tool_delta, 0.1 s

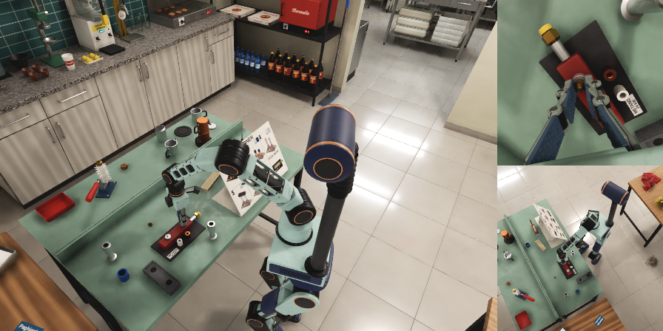R -284 1125 899, -1 100 0, 56 1 -83, 16. Base. Camera 1199, 1 66 75, 100 -1 0

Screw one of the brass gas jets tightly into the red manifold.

R501500500500500553484 B500500500
